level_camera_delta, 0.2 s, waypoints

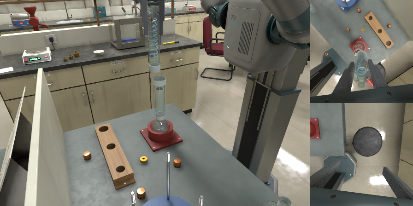R -7 244 1115, 0 100 0, -28 0 96, 128. L -8 128 710, -1 100 0, -100 -1 8, 39. Base. Camera 1381, -2 50 87, 100 3 0

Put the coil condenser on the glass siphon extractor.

R500500500500500500500 L514510500500500499487 B500500500
